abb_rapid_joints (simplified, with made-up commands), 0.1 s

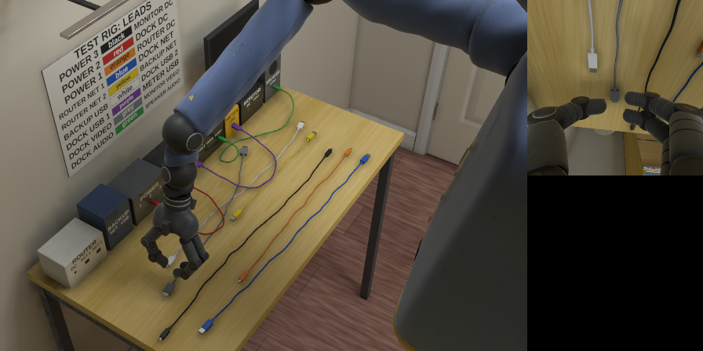R joints 85 17 -125 89 -39 3 -24, 736 43 58, -3 27 -96, -99 -10 1, 25, tips 0 -24 159, 15 23 160, -15 23 160. Torso joints 923. Base. Camera -13 810 1370, 39 -61 -69, -84 -55 0
MoveAbsJ [85.5,16.8,-125.4,88.9,-38.9,2.7,-23.9], v10, fine, tool0;
g_MoveTo 25.1;
Set_thumb [0.0,-24.5,158.8];
Set_index [15.2,23.0,160.1];
Set_middle [-15.2,23.2,160.4];
Set_torso [922.7];
Set_base [0.0,0.0,0.0];

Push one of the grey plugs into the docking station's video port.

MoveAbsJ [85.4,15.4,-126.0,88.1,-39.2,2.8,-25.9], v80, fine, tool0;
g_MoveTo 24.9;
Set_thumb [0.0,-24.4,159.5];
Set_index [15.2,22.8,160.0];
Set_middle [-15.2,23.0,160.1];
